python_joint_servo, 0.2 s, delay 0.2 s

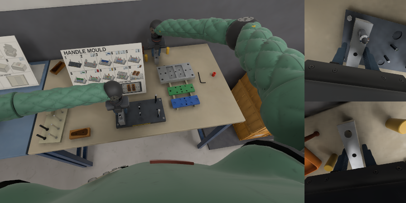R joints 72 23 -99 59 -96 67 -139, 952 -165 887, 0 0 -100, -4 -100 0, 35. L joints 54 43 -93 122 52 -81 82, 519 104 905, 0 0 -100, 0 -100 0, 42. Torso joints 913. Base. Head -9 60. Camera 133 -9 1655, 49 -8 -87, -15 -99 0
right.servo_j([1.259, 0.403, -1.736, 1.023, -1.682, 1.168, -2.430])
right.gripper.move(0.035)
left.servo_j([0.945, 0.752, -1.618, 2.123, 0.914, -1.421, 1.432])
left.gripper.move(0.042)
torso.move(0.913)
base.move(0.000, 0.000, 0.000)
head.move(-0.154, 1.041)

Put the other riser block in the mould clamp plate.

right.servo_j([1.264, 0.405, -1.735, 1.028, -1.681, 1.174, -2.429])
right.gripper.move(0.000)
left.servo_j([0.949, 0.754, -1.614, 2.131, 0.920, -1.428, 1.434])
head.move(-0.153, 1.040)
